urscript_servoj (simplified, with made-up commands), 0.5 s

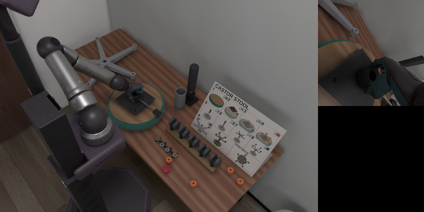R joints -86 63 -53 127 -31 -21 75, 418 188 115, 7 -22 -97, 96 27 1, 51, tips 15 13 124, 25 82 125, 7 76 124, -10 43 56, -22 42 51. Torso joints 672. Base. Camera -192 -673 1307, 43 47 -77, 74 -67 1
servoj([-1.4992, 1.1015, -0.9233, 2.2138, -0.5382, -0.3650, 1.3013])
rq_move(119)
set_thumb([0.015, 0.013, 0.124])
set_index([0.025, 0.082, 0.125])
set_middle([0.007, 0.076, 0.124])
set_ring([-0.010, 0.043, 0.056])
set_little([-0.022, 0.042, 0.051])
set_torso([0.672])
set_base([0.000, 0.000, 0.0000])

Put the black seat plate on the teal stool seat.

servoj([-1.5091, 1.1109, -0.9398, 2.2233, -0.5331, -0.3963, 1.2829])
rq_move(160)
set_thumb([0.020, 0.069, 0.100])
set_index([0.021, 0.052, 0.118])
set_middle([0.006, 0.051, 0.115])
set_little([-0.021, 0.041, 0.051])
set_base([0.000, 0.000, -0.0001])
